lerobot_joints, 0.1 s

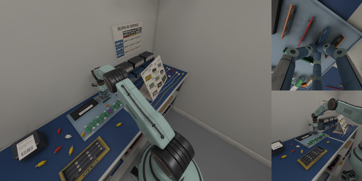R joints 9 55 56 1 62 79, 642 -103 30, 0 0 -100, 3 -100 1, 0, tips 0 -9 147, 6 5 146, -6 5 146. Torso joints 286. Base. Camera 26 149 680, 47 -53 -70, -75 -66 0
{"j1.pos": 8.8, "j2.pos": 55.3, "j3.pos": 55.9, "j4.pos": 1.0, "j5.pos": 61.6, "j6.pos": 79.2, "grip.pos": 0, "thumb_x.pos": 0.0, "thumb_y.pos": -8.9, "thumb_z.pos": 146.9, "index_x.pos": 6.1, "index_y.pos": 4.7, "index_z.pos": 146.1, "middle_x.pos": -6.2, "middle_y.pos": 4.8, "middle_z.pos": 146.1, "t1.pos": 285.5, "forward.pos": 0.0, "left.pos": 0.0, "turn_left.pos": 0.0}

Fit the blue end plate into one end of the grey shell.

{"j1.pos": 8.8, "j2.pos": 54.0, "j3.pos": 55.8, "j4.pos": 0.9, "j5.pos": 62.9, "j6.pos": 79.2, "grip.pos": 0, "thumb_x.pos": 0.0, "thumb_y.pos": 0.5, "thumb_z.pos": 142.4, "index_x.pos": -2.9, "index_y.pos": -1.8, "index_z.pos": 140.3, "middle_x.pos": 3.0, "middle_y.pos": -1.8, "middle_z.pos": 140.5, "t1.pos": 285.6, "forward.pos": 0.0, "left.pos": 0.1, "turn_left.pos": 0.0}
